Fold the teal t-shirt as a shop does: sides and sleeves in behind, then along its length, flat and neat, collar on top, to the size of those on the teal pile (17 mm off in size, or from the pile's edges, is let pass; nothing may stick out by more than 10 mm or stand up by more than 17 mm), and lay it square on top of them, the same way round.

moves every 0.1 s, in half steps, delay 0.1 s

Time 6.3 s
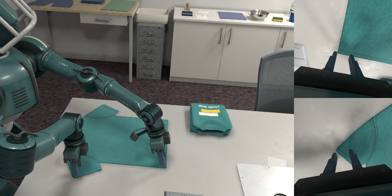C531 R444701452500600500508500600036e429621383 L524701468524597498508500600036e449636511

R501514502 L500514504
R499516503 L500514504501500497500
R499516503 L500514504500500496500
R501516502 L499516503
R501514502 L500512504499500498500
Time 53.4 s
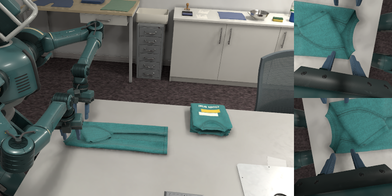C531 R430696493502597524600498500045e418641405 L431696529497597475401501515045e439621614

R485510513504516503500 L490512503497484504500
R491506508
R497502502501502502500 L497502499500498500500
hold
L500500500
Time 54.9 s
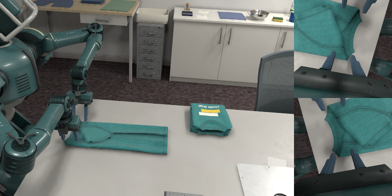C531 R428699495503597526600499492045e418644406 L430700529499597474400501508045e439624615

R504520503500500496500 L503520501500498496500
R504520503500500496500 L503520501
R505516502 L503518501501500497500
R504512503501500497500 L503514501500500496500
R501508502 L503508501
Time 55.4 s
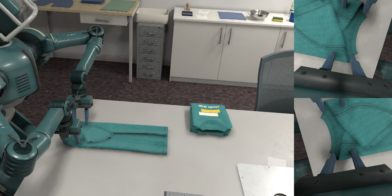C531 R430704495506597525600495492045e418646407 L431705529503597474400505507045e439627614

hold
L500504500
hold
R500502500500500500494 L501504502500500500495
R502504499 L503504501
R506504499498500501490 L506504499500500500493
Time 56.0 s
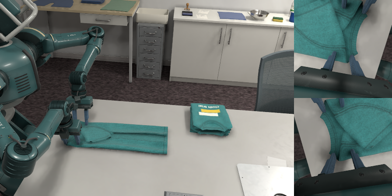C531 R430705495508596526600494492040e418646407 L431705530503596474400505507040e439627615

R506504499 L507504501
R506504499500500500494 L507504501500500500494
R506504499 L509504500
R506504499500500500494 L506504499500500500495
R508504498 L506504499e503492496
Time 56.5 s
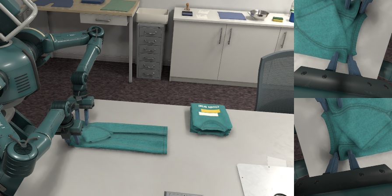C531 R432705495509596526599493492022e418646407 L433705529504596474400506507023e439627615

R506504499500500500494e503492501 L506504499500500500493e503494496
R508504498e502492499 L507504501
R506504499500500500494 L505504502502500499494
R506504499499500498500 L507504501501500497500
R506504499499500498497 L507504501501500497496
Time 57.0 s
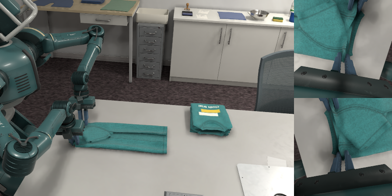C531 R433704495510596526599492493011e418645407 L434705529505596474401508508012e439626614

R507504501499500498500 L507504501
R506504499 L507504501501500497500
R504504500499500498500
R503504498500500496500 L503504501499500498500
L501504502
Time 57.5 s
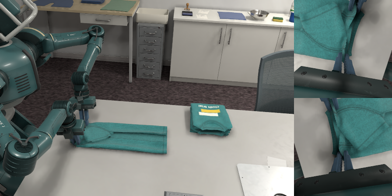C531 R435704495512596525599489493008e418645407 L436705529508596473401510508008e439626614

hold
hold
R497496499499502503500 L498496501
R493486499 L494486501
R491478500499500503500 L492478502501500502500
R490472499 L489472501
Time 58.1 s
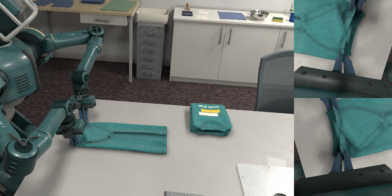C531 R434703495511596525599490492007e419644407 L435703529508596473401510507008e439625615

R490466499499500503500 L488466500501500502500
R489462501 L488462500502500503500
R489458501499500503500 L488458502500500504500
R488456500500500504500 L489454501500500504500
R488450500500500504500 L488450500e494466501
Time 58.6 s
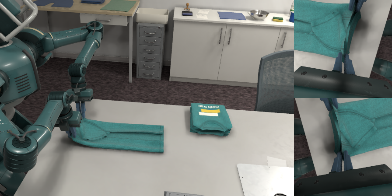C531 R431692495509596525599493492007e420639407 L432693529505596474401507507008e437619616

R491448500 L488448500500500504500e491464505
R491446500499500503500 L491446500e489466509
R491444500500500504500 L492444502500500504500
R493442499500500504500 L492442502
R496442500500500504500 L496442500502500503500
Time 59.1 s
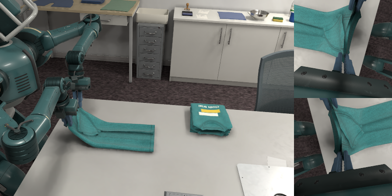C531 R428677495506596526600496492007e421631407 L429678530502597474400504507008e434610618

R496444500 L496444500
R496448500499500503500 L496448500499502503500
R498452501499500503500e503466505 L497452499499502503500
R498454501 L498454501500500504500
R500460500499500503500 L498458501
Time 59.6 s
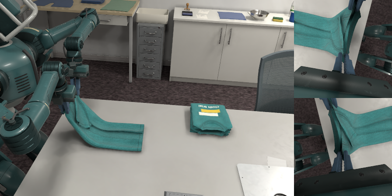C531 R427662496504597526600498492007e422622408 L428663530499597474400501508007e432604619

R500466500 L500466500e492480498
R500480500501500502500 L500482500
hold
hold
L500500500
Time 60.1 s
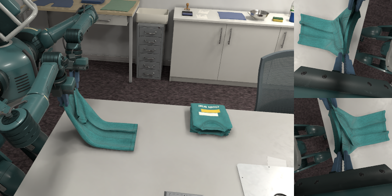C531 R427656495502597526600500492007e422620408 L428657530498597474400500508007e430602619

hold
R500500500
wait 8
L502502499
R509504500499500503500 L511504499501500502500
R521508500 L521508500500500504500
R529512498500500504500 L525510500501500506500
R529512498501500506500 L527512499501500506500
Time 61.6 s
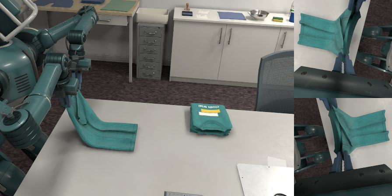C531 R431658495500597526600502492007e422622409 L432658529495597475400497508007e432604619

R530512497501500506500 L529512498501500506500
R533512498500500504500 L534512499501500506500
R534514499501500506500 L534514499499500507500
R536516498499500507500 L534516499499500507500
R538518499499500507500 L537518497501500506500
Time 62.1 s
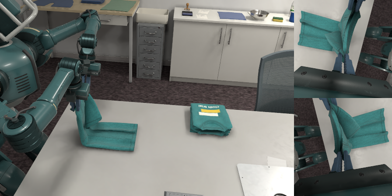C531 R440662495493596526599509492007e424625410 L441662529489596475401490508007e434608617

R538518499500500509500 L537518497501500506500
R539520496500500509500 L537520497500500509500
R539522496500500509500 L540522498500500509500
R540524498500500509500 L539524496500500509500e514512483
R540526498500500509500 L539526496501500511500
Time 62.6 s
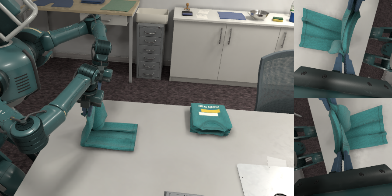C531 R450668494484595527598518493007e426629413 L451668528481595476402482508007e438612613

R538526499500500509500 L538528499501500511500
R537528497500500509500 L538528499500500509500
R537530497500500509500 L537530497500500509500
R537532497500502509500 L535532497500498509500
R536534498502502508500 L533532498500500509500
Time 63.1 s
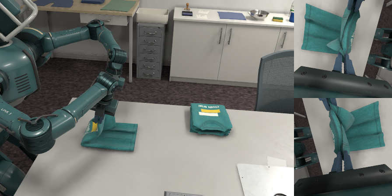C531 R461676493476593528596527493007e430634419 L462676527472593476404473507007e442618607

R534534499501500506500 L534534499500500509500
R531532499499500507495 L533534498502500508500
R531532499499500507500 L531534499501500506500
R530532497501500506500 L529532498501500506500
R529532498501500506500 L529532498501500506500
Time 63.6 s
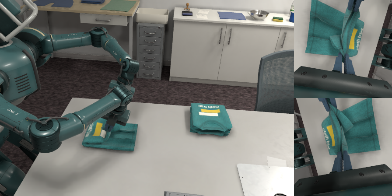C531 R469685493469591529594535493005e433638425 L470686527464591477407465507007e446625600

R527532499500500504500 L527530499501500506500
R525532500500500504500 L525530500498500505500
R522530499498500505500 L522530499498500505500
R520528498498500505500 L520530498501500506500
R518528499500500504500 L517528497
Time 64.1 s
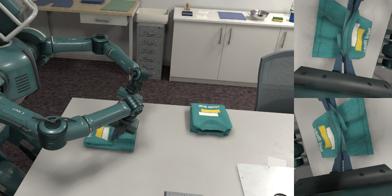C531 R476693492464589528591540493005e435642433 L477694526459588477409459507007e448631592

R517526497501500506500 L517526497500500504500
R517524497 L518524499500500504500
R515522498500500504500 L513522499500500504500
R509514500 L507512501
L503504501
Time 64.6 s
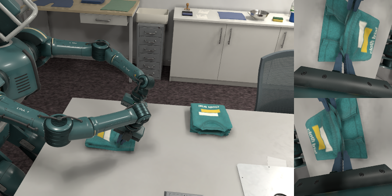C531 R480699492459587529590544493005e437644439 L481700526456587477411456507007e449635586

hold
hold
hold
R500498500499500494514 L500498500502498495511
R500498500499500489524 L500498500500500488522
R499498498498500485500 L500498500498500485500
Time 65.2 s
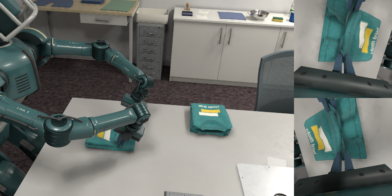C531 R480699492464589529591540493018e437644437 L481700526459589478409460507017e449634588

R498498501499500482521 L500498500497500483522
R498496501501500481500 L501496502498500480500e494480531
R500496500499500482514e492490473 L500496500498500480515
R500498500498500485500 L500496500499500482500
R498498501499500487500 L500498500499500487500
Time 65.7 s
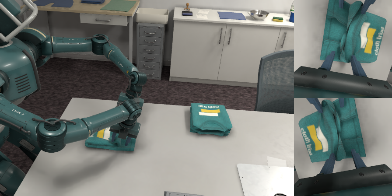C531 R480698492479594527597524493050e434642429 L481699526475594476403476507050e447630596

hold
R500498500501500497500
hold
hold
R496498500499500494510 L495498498499500494510
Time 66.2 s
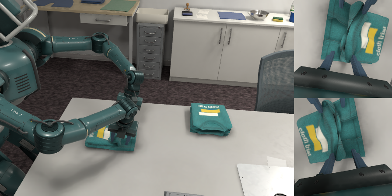C531 R479698492482595527598520493050e433642427 L481699526478594476403479507050e447629596

R489496501499500487520 L492496498498500485520
R482492501499500482500 L490492499500500479500
R479492503498500480518 L487490498500500479516
R481492504498500480500 L489492497498500480500
R483494503499500482500 L490496499497500483500
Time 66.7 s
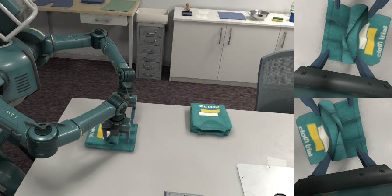C531 R475696493498597526600504492080e430640420 L478697525494597475400496508079e445625603

R491502500500500484500 L495502498497500483500
R497512499500500484500 L500508500499500482500
R500516500499500482500 L503514501499500482500
R503512501499500482500 L503514498498500485500
R513506499 L511508499500500491500
